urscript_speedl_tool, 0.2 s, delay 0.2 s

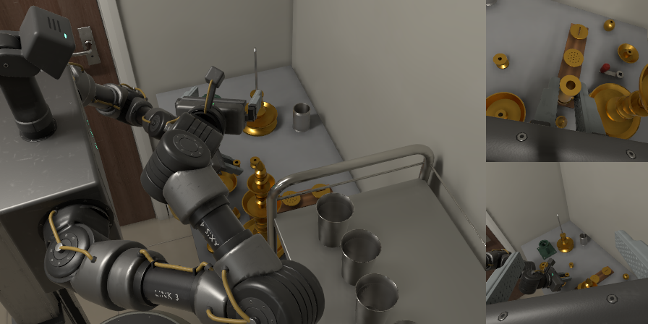R -65 679 782, 20 35 92, 98 -5 -20, 110. L -74 1154 1027, 70 68 22, 30 0 -95, 19. Base. Camera 2112, -4 74 67, 100 5 0

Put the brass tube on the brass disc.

speedl(in_tool([0.000, 0.000, 0.000, 0.00, 0.00, 0.00]), a=5) # right
rq_move(0) # right
speedl(in_tool([0.155, -0.171, 0.033, 0.32, -0.02, -0.30]), a=5) # left
rq_move(255) # left
set_base([0.000, 0.000, 0.00])
